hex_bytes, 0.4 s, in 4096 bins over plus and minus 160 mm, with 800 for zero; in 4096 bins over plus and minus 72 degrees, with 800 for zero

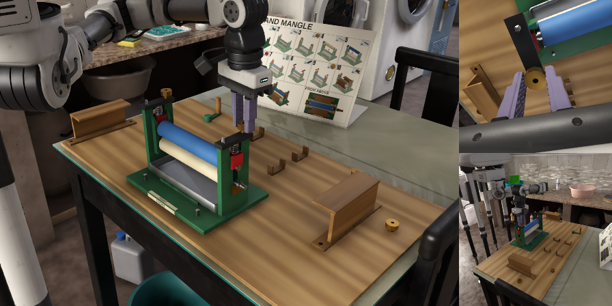R 28 389 811, 0 100 0, -61 1 79, 26. Base. Camera 609, 0 49 87, 100 0 0

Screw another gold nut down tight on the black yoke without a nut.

7FF7FF8007FF80FC8DFF9800800800
